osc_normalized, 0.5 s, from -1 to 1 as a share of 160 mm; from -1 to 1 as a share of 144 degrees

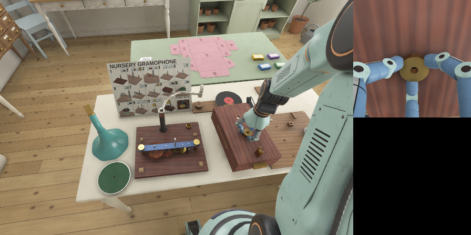R 369 -161 133, 1 -1 -100, -51 -86 0, 31, tips 0 -21 146, 22 13 146, -20 11 145. Base. Head -8 54. Camera 43 200 759, 58 -8 -81, -14 -99 0

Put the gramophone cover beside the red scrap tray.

[-0.001, 0.008, -0.073, -0.005, -0.009, -0.013, 0.78, 0.000, -0.007, 0.004, 0.006, 0.002, 0.008, 0.001, 0.006, 0.000, 0.000, 0.000, 0.000, 0.000, 0.000]
